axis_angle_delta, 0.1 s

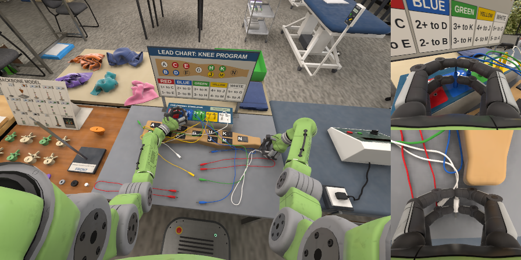R 543 -327 766, 1 34 -94, 100 -1 0, 0, tips 19 -8 130, 18 5 131, -18 11 130, -18 -12 130. L 699 142 874, 87 -50 0, -50 -87 0, 0, tips 18 6 131, 18 -4 131, -18 -10 130, -18 10 129. Base. Camera 106 8 1542, 57 6 -82, 11 -99 0

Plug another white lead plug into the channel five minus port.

right position: 1.2 -1.2 0.3; rotation: 0.01 0.02 1.00 3.0; thumb: 0.0 0.1 -0.1; index: 0.0 -0.3 -0.2; middle: 0.0 -0.2 -0.1; ring: 0.0 0.2 -0.2
left position: 0.0 0.0 0.0; rotation: -0.72 0.66 0.21 0.1; thumb: 0.0 -1.8 -1.5; index: 0.0 2.8 -2.4; middle: 0.0 2.7 -2.0; ring: 0.0 -2.6 -2.0
base: 0.0 0.0 0.0
